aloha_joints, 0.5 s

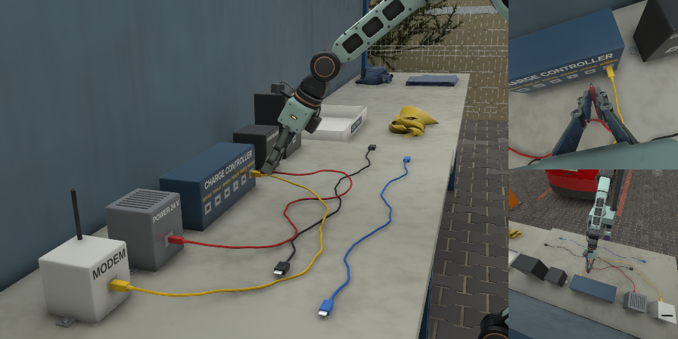R joints -20 38 -13 93 7 21 6, 694 104 950, 49 1 -87, 1 -100 0, 11. Torso joints 348. Base. Camera 235 1278 1345, 37 -88 -31, -92 -38 -4
[-0.355, 0.659, -0.228, 1.615, 0.117, 0.372, 0.102, 0.08, 0.348, 0.000, 0.000, 0.000]

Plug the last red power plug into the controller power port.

[-0.437, 0.764, -0.265, 1.485, 0.112, 0.408, 0.189, 0.00, 0.348, 0.000, 0.000, 0.000]
